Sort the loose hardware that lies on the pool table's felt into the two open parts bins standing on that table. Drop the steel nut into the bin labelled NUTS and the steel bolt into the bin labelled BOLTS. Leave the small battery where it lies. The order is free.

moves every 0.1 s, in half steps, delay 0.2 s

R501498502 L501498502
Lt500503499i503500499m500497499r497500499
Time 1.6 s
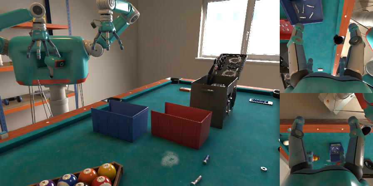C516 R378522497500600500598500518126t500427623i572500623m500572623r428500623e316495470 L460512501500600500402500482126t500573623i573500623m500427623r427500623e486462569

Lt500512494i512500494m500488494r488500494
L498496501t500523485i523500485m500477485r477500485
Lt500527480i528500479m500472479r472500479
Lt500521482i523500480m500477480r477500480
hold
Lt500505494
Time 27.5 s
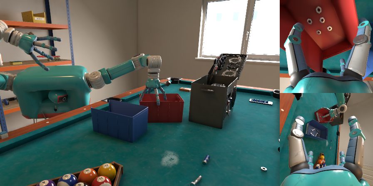C516 R407517462582545535551469420126t500427623i572500623m500572623r428500623e312542461 L521583503501600500532500405126t500585615i573500622m500414615r427500622e501538572

L501500490500464500500
L501500490500464500500
L500502488499464498500
L503502489499464498500
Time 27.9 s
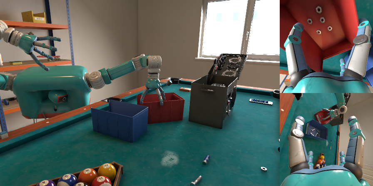C516 R407517462582545535551469420126t500427623i572500623m500572623r428500623e312542461 L520583501500600500556500417126t500585615i573500622m500414615r427500622e502538570

L503500489498466501500
L505500488498466501500
L505502488500464500500
L506502490500464500500
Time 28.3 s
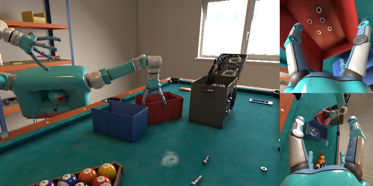C516 R407517462582545535551469420126t500427623i572500623m500572623r428500623e312542461 L521583499500600500572500430126t500585615i573500622m500414615r427500622e503539568

L507500492500464500500
L507500492500464500500
L509502491499464498500
L510502493499464498500
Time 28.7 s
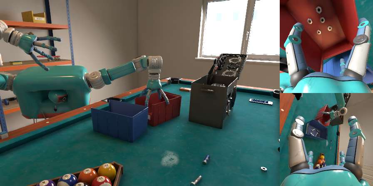C516 R407517462582545535551469420126t500427623i572500623m500572623r428500623e312542461 L521583497500600500587500450126t500585615i573500622m500414615r427500622e503540566

L510500493500464500500
L510500493500466500500
L511502492499466498500
L512502493497464499500
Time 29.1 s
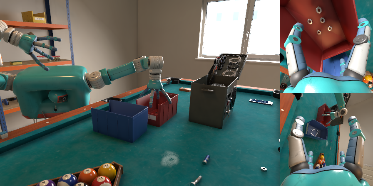C516 R407517462582545535551469420126t500427623i572500623m500572623r428500623e312542461 L523583496500600501596500473126t500585615i573500622m500414615r427500622e504541564

L512500493498464501500
L512500493500464500500
L512500493499464498500
L513500495499466498500
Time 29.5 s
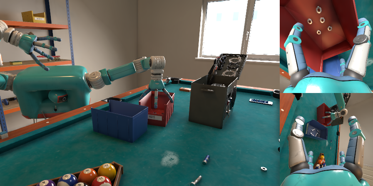C516 R407517462582545535551469420126t500427623i572500623m500572623r428500623e312542461 L525583495500600501600500497126t500585615i573500622m500414615r427500622e504542562

L513502495500466500500
L515502494500464500500
L513500495499464498500
L513500495499466498500t500496502m500510505
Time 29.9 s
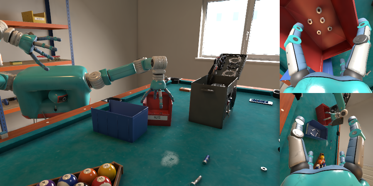C516 R407517462582545535551469420126t500427623i572500623m500572623r428500623e312542461 L527583494500600501598500521126t500585616i573500622m500413615r427500622e505543561

L511502496499470498500
L511502496499472498500e499496494
L511500496499476498500
L509500495499480498500
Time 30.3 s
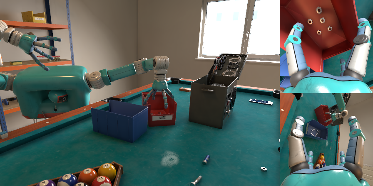C516 R407517462582545535551469420126t500427623i572500623m500572623r428500623e312542461 L529584494500600501591499542126t500585615i573500622m500414614r427500622e505543560

L505500497500484500500
L504500500
hold
hold
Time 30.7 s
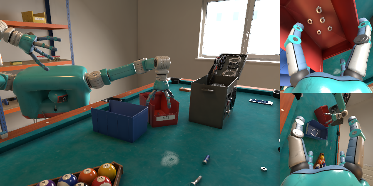C516 R407517462582545535551469420126t500427623i572500623m500572623r428500623e312542461 L530584493500600500585500553126t500585615i573500622m500415615r427500622e505543559

hold
L510500485498498496500
L519500472495498496500
L526500461493500495500
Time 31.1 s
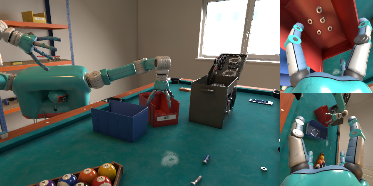C516 R407517462582545535551469420126t500427623i572500623m500572623r428500623e312542461 L532583491501600500584499554126t500585615i573500622m500415615r427500622e505543558

L530500454489500492500
L529500445486500492500
L533500439485500490500
L531500435485500490500t500495503i499500500m500506504r501500500
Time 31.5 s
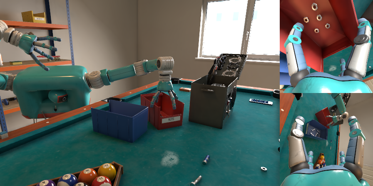C516 R407517462582545535551469420126t500427623i572500623m500572623r428500623e312542461 L537583483504600493584500554126t500585616i573500622m500417616r427500622e505546551

L530500434484500488500
L528500435483500489500
L528500435483500489500
L528500435482500487500
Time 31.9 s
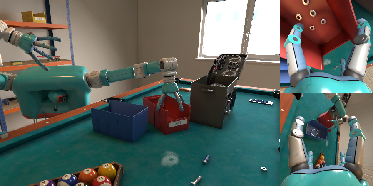C516 R407517462582545535551469420126t500427623i572500623m500572623r428500623e312542461 L543583470511598482584500554126t500584616i572500622m500416616r428500622e504548541

L527502433482502487500
L526502438482502487500
L523502442483500489500
L521502450485500490500
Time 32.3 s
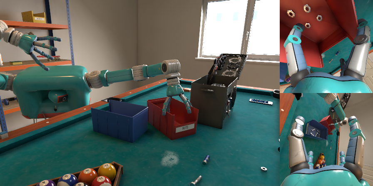C516 R407517462582545535551469420126t500427623i572500623m500572623r428500623e312542461 L549583456519593470585500553126t500584616i572500622m500416616r428500622e502551532

L516502457486500492500
L513502466489500492500
L512502475493500495500
L506502485
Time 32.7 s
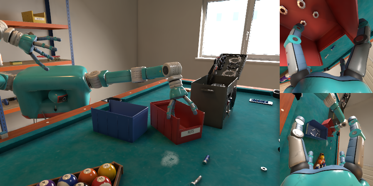C516 R407517462582545535551469420126t500427623i572500623m500572623r428500623e312542461 L552583448524589461584500554126t500584616i572500622m500416616r428500622e500552526

hold
hold
L501500497t500497502m500504502
Lt500499501m500501501
